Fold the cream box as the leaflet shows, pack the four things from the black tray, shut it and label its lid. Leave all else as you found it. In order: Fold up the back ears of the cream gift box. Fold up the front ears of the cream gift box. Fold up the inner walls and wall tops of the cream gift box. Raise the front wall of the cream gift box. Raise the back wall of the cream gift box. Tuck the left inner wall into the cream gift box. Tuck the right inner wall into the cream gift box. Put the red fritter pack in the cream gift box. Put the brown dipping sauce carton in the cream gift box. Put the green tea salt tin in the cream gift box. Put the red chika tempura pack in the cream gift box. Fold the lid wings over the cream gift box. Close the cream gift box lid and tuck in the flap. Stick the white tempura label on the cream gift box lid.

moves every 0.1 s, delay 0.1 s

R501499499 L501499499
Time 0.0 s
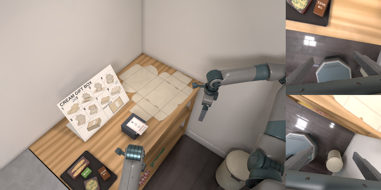C551 R586749423500600500534500594128e670666416 L491769337500600500534500594128e487711252

hold
R501500499
R501502500499501501500e501507504
R502504501499502501500e503513506
R502506502498503502500e504519508
R502509503498504502500e505524510
R501512504497504502500e504529512
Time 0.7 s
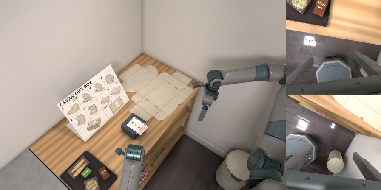C551 R586750424499600499535501594128e671670417 L491769337500600500534500594128e487711253

R500515503496505502500e503533513
R497518502495505502500e502538515
R495520502495505502500e500542516
R492522500495504502500e496545517
R488523498495503502500e491549518
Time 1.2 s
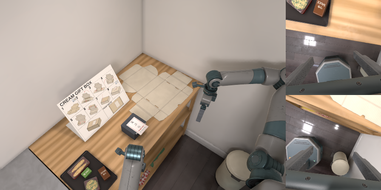C551 R586757426495600492542509590128e673684422 L491769337500600500534500594128e487711253

R484524497495503501500e488549518
R479524495495502501500e482549518
R475523493496501500500e476548518
R471522490497500500500e469547518
R467519488498499500500
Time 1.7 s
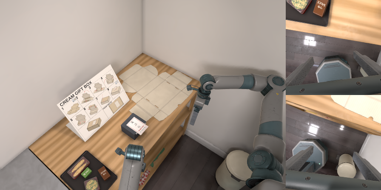C551 R579767425493599485545517588128e668704429 L491769337500600500534500594128e487711252

R464517486498499499500
R461513486499498499500e454534513 Le502501502
R460510485501497499500e450527512
R459505485502496499500e448521509
R459501484504496499500e446516507
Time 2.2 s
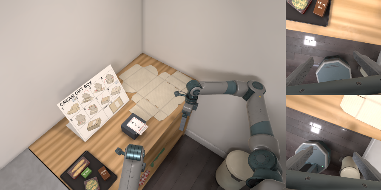C551 R562776420495598481544519588128e650720435 L491769337500600500534500594128e487712252

R460497484505496498500e446511505
R462495485505496498500e448505503
R465493486506496499500e451501501
R467491488506496499500e455497500
R471489489507497499500e460495499
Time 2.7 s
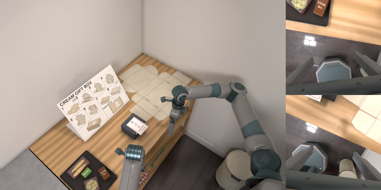C551 R546776414498599487539513591128e628724437 L491769337500600500534500594128e487712253

R474488491507497499500e463492498
R478489492506498500500e468493497
R482490493505498500500e474493497
R487491494504499500500e479495497
R491493495503499500500e485495498
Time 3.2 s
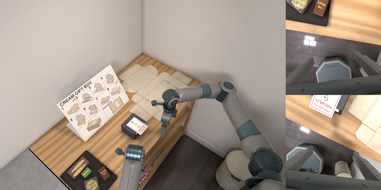C551 R534771410500600497535503594128e613721436 L491769337500600500534500594128e487712253

R495496497e492497499
hold
R500498499
hold
hold
hold
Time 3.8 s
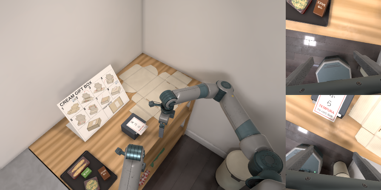C551 R531770409500600499534501594128e610719436 L491769337500600500534500594128e487712253

hold
hold
R501498497
hold
hold
R501498498
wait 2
B501500499
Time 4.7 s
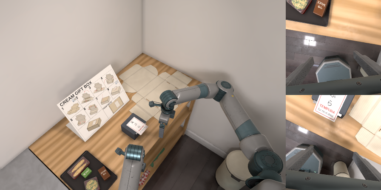C551 R531770408500600499534501594128e610719436 L491769337500600500534500594128e487712253

B505500493
B514500483
B523499471
B532498460
B539497451
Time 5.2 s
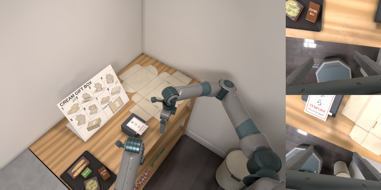C551 R534769416500600499540500592128e613719438 L489769348500600500540500592128e481712261

B545497444
B549497439
B552496435
B553495433
B552496433
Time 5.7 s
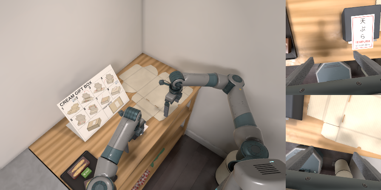C551 R545770442500600499557501582128e628719448 L487769384500600500557500582128e461712304

B550496436
B546496442
B540497449
B533498457
L500498497 B525499467
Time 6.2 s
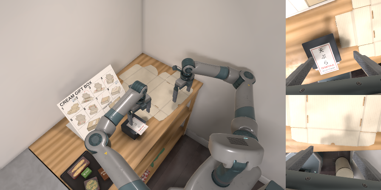C551 R565770470500600499576501565128e646719455 L495769427500600499575501566128e451712352

B517500479
B508500490
hold
hold
hold
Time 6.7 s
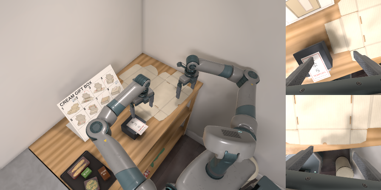C551 R570769475500600499579501561128e652719456 L498769436500600500579500562128e449712367

hold
hold
hold
hold
hold
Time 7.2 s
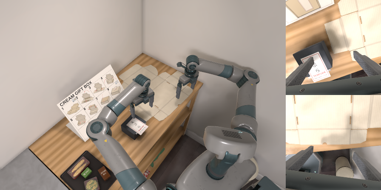C551 R570770475500600499579501561128e652719456 L498769436500600500579500562128e450712367

R493503520501499502460 L497504513502499501460
R485508542502497503460 L493509527503497501460
R479512559502496504460 L491513538504496501460
R478513564503496504474 L490513540505496502476
R478512564504496505500 L490512540506496502500
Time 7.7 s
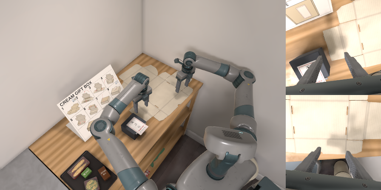C551 R565773489496600500577503564066e647721458 L496772445499600502577499564064e453713370

R478511563504496505500e465503510 L491511540506496502500
R479510563504496505500 L491511540506496502500
R478511563504496505500 L491512540506496502500e528505516
R478511564505496505500 L491513540506496502500e530504516
R478511562505497504500 L490512539506496502500
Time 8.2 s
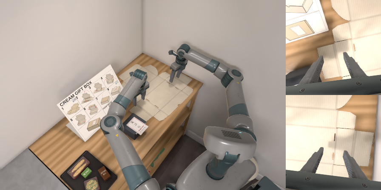C551 R556778517489599503573506569064e631722462 L492778463496599510573496568064e463716376

R481510556504497504500 L491511535506496502500
R483508548504497503500 L492508530505496502500
R485506541504498503500 L494507526505497502500
R489503528 L496504517
R495501514502499501500 L498502509
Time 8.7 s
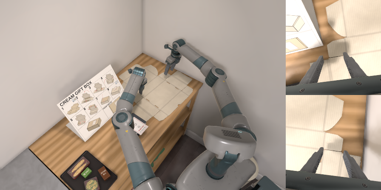C551 R548782538484599505569508572064e608722464 L488782477493599515569494572064e476717382

hold
hold
hold
hold
hold
L500498497
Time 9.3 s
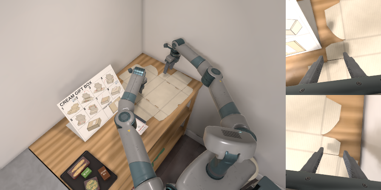C551 R547783542483598507568507573064e602721463 L488783480492598517569493572064e479718384

R500498496 L500497495
hold
hold
hold
hold
R499509497 L501510499
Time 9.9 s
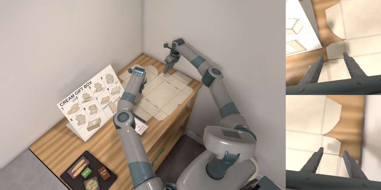C551 R547783542483598507568507573064e603722463 L488783479492598517569493572064e477718383

R498519496 L502520500
R498526496 L502527500
R498526496 L502526501
R499521496 L501522500
R499516495 L502517499
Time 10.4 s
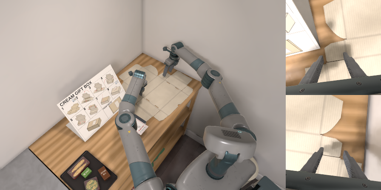C551 R546791541483598507569507572064e602726463 L488791480492598517569493572064e480723384

R497509494 L503509501
R495503492 L505503502
R494497492 L506497503
R495490493 L506491504
R494480493499500502500 L506480504502500498500
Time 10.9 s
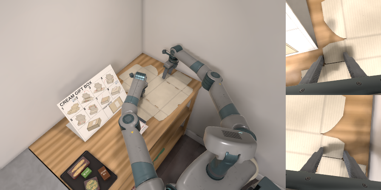C551 R545795540483598508569506572065e604729463 L489795481491598516569494572065e484725385

R491469489497500504500 L510470506504500496500
R485461482494500508500e497483502 L516461511507500492500
R478459476490500513500 L522459517511500488500e494484499
R471464470486500517500 L529464525515501484500
R466474465484500519500 L535472531517501481500
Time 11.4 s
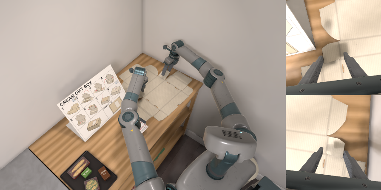C551 R543782537477597504569513572066e606723464 L492783484497598521568486572066e483719385

R464489463483500520500 L537487534517501480500
R466504464483501520500 L537503534516500480500
R473523472485501517500 L530523527514500484500
R482539481489501512500 L521540518510500487500
R489541490493500508500 L510544510507500492500
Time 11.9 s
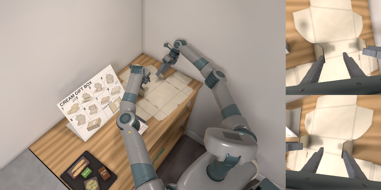C551 R530776523453587484561545565064e608728463 L505776497520588543562455564064e482722384

R496531493 L503532501
R500520495 L501520496
L500511496
L500507497
R501504498 L499504497
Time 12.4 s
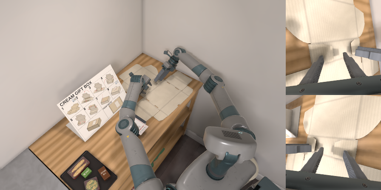C551 R527788521446582480558553562063e608736462 L508789500526583549559446561063e480733383

R504492501500500498500 L496492494498500501500e499491501
R508479505502500496500 L492479490496500503500
R514466512505500493500 L486467483494500506500
R519458515508500490500 L483458477492500509500
R528459514509499487500 L484459468489500510500
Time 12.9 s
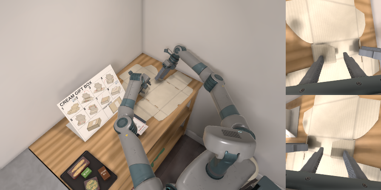C551 R529784523450584481560550563064e608732463 L505784498523586545560451563064e477728382

R537465510509499485500e505469503 L489466460487500511500
R547483497507498485500e527481501 L504483451487500508500
R555500482504498486500 L519500444487501506500e484491494
R561513471502498486500 L529512439487502503500
R562516467501498486500 L533516437486502502500
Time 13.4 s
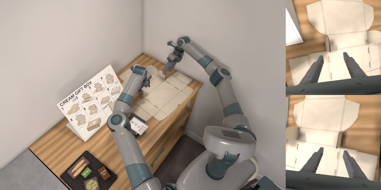C551 R546773526468594491566529569064e618722463 L504773481511595530565470570064e470717380

R562517467501498486500 L534518437486502502500
R561517467500498486500 L533518437486502502500
R561517467500498486500 L534518437486502502500e499508499
R558516468500498486500 L532516440487501501500
R541511477500498490500 L523511457491501501500
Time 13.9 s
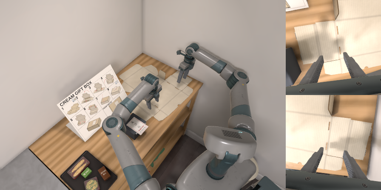C551 R570780514487599493569514571064e642725459 L516780458508599513568485572064e465720377

R521505487 L512505477
hold
hold
hold
L501499498
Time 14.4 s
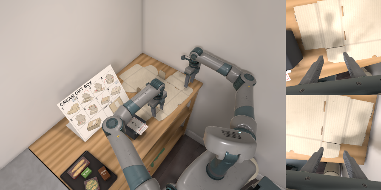C551 R583784507498600493569507572064e649725456 L524783445507600503569493572064e464721377

hold
R500498499
R500498500
hold
hold
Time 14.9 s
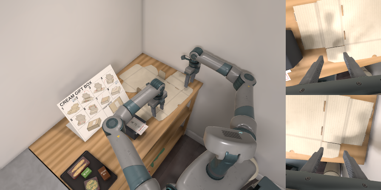C551 R583784507498600493569507572064e649725456 L524783444507600503569493572064e465721377

hold
R499509497 L500509500
R498519496e497505501 L501520501
R498526495500501500500 L501527501
R497526496 L501526501500501500500
R498522496 L501522501
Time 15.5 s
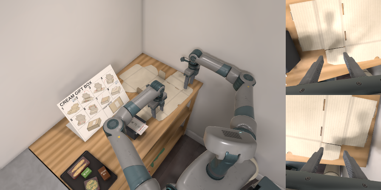C551 R583789507498600493569507572064e649727456 L524789445507600503569493572064e465725377

R498516497 L501517501
R497509495 L503509502500500500500
R495502493 L505503503
R494496493 L506497504
R495490494 L506490504
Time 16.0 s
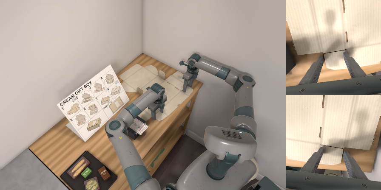C551 R582795505498600493569506572064e650729456 L525795446506600502569494572065e467728378

R494479494498500501500 L506479505502500498500
R491469490497500503500 L509469507504500496500
R484462483493499508500 L515462512508500492500
R479461477488499512500 L521460518512500488500
R472465470484499515500 L528464525516500484500e491498496
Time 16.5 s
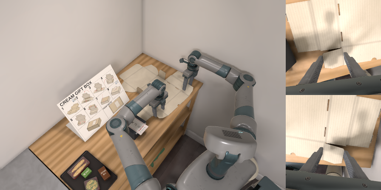C551 R581788504497600492570507571066e649726456 L526789448508600503569492572066e468724379

R467474466482499517500e495500502 L534472531518501482500
R464489463481499518500 L537487534518501481500
R466505465481499518500 L536503534518501482500
R474524473483499515500 L529524526514500484500
R483539482487500510500 L519540517510500488500
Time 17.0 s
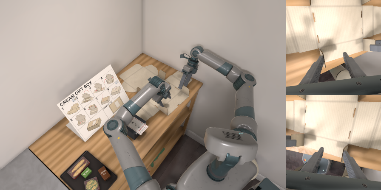C551 R567774490474592470563540566062e649726456 L539774461530591528564460565062e466725377

R490540491492500506500 L509543509506500492500
R497532492497501503500 L503532500504501496500
R502521485500505501500 L499521490502506498500
R505512478500511500500 L497511485501511499500
R506508471499514500500 L495508481500514500500
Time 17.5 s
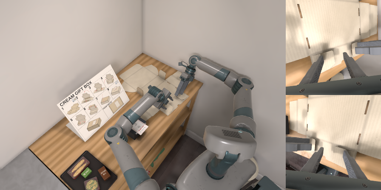C551 R563789486465585461560553561063e650734455 L544789465540585535560447559063e465741374

R506508467498516500500 L494508481499516500500
R505507467498516500500 L493507482499516500500
R504507465498516499500 L493507482499516500500
R503506465497516499500 L492507483499516501500
R503504466497516500500 L492505484499515501500
